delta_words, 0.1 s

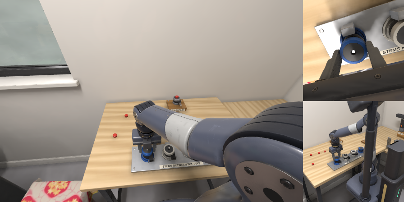R -18 512 302, 0 100 0, 100 0 9, 49. Base. Camera 584, 0 62 79, 100 0 0

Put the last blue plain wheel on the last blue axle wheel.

R down 10 near 1 close 10
